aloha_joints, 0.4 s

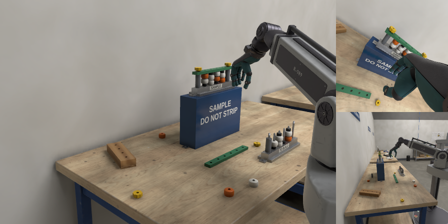R joints 55 109 13 13 -75 -21, 419 -428 282, 0 0 -100, 84 -55 0, 44, tips 15 18 122, 21 77 123, 4 77 123, -13 78 120, -28 79 107. Torso joints 670. Base. Camera 156 858 526, 39 -88 -27, -91 -41 0
[0.952, 1.906, 0.013, 0.225, -1.301, -0.364, 0.47, 0.015, 0.018, 0.122, 0.021, 0.077, 0.123, 0.004, 0.077, 0.123, -0.013, 0.078, 0.120, -0.028, 0.079, 0.107, 0.670, 0.000, 0.000, 0.000]

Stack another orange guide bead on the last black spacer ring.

[0.699, 1.912, 0.013, -0.045, -1.265, 0.072, 0.47, 0.015, 0.018, 0.122, 0.021, 0.077, 0.123, 0.004, 0.077, 0.123, -0.013, 0.078, 0.120, -0.028, 0.079, 0.107, 0.670, 0.000, 0.000, 0.000]
